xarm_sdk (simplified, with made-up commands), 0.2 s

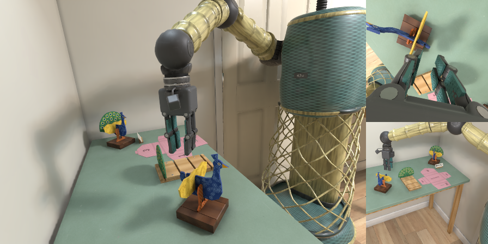R 964 54 173, 0 0 -100, 50 -87 0, 30. Camera 1228 439 373, -55 -78 -29, -80 59 -8
arm.set_servo_cartesian([963.7, 54.0, 172.9, -180.0, -0.1, 30.0])
arm.set_gripper_position(228)

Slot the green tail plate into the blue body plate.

arm.set_servo_cartesian([960.3, 18.8, 173.1, -179.9, -0.1, 39.5])
